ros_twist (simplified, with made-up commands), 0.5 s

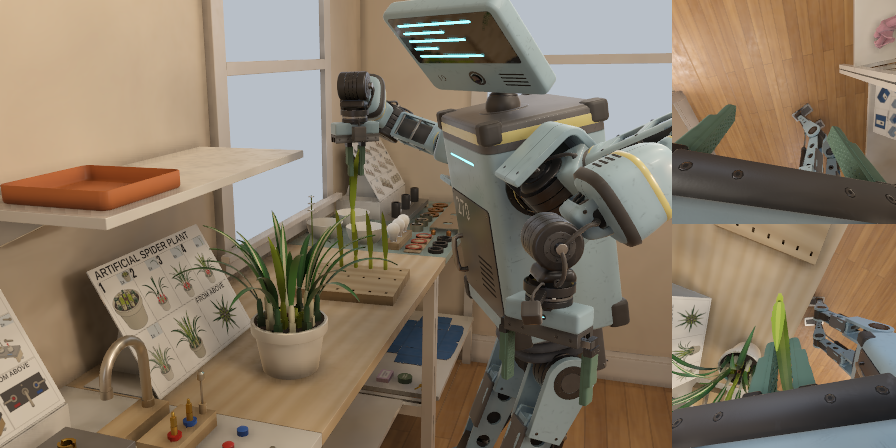R 302 -287 403, -1 1 -100, -99 -17 1, 15. L 137 524 227, -1 2 -100, 63 -78 -2, 110. Base. Camera 517 1375 686, -9 -97 -24, -99 10 -2

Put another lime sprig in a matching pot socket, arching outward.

right_twist: {linear: {x: 0.135, y: 0.236, z: 0.065}, angular: {x: 0.00, y: 0.00, z: 0.45}}
right_gripper: {position: 0.008}
left_twist: {linear: {x: 0.000, y: 0.000, z: 0.000}, angular: {x: 0.00, y: 0.00, z: 0.00}}
left_gripper: {position: 0.110}
cmd_vel: {linear: {x: 0.000, y: 0.000}, angular: {z: 0.000}}
